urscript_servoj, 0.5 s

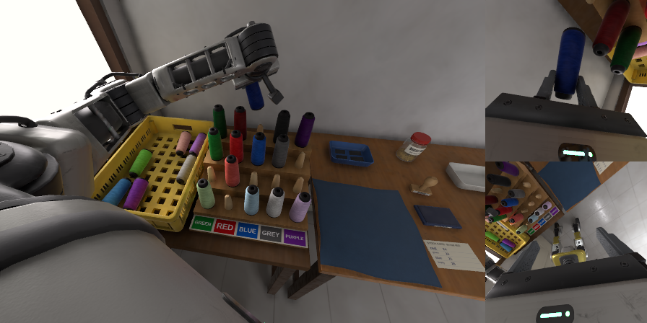R joints 151 14 -121 75 -32 99 -132, 396 -73 571, 0 0 -100, 0 -100 0, 110. L joints 63 48 -54 107 25 -99 -85, 562 324 337, 63 45 -64, -73 62 -28, 39. Torso joints 474. Base. Head 34 48. Camera 105 44 585, 56 37 -74, 56 -83 0
servoj([2.6379, 0.2416, -2.1173, 1.3045, -0.5557, 1.7247, -2.2988]) # right
rq_move(0) # right
servoj([1.0971, 0.8342, -0.9450, 1.8645, 0.4406, -1.7338, -1.4909]) # left
rq_move(165) # left
set_torso([0.474])
set_base([0.000, 0.000, 0.0000])
set_head([0.5932, 0.8369])

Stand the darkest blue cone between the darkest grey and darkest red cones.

servoj([2.6384, 0.2422, -2.1172, 1.3056, -0.5555, 1.7242, -2.2984]) # right
servoj([1.1355, 0.7483, -1.0985, 1.8479, 0.4134, -1.7449, -1.7334]) # left
rq_move(184) # left
set_base([0.000, 0.000, -0.0003])
set_head([0.5919, 0.8360])
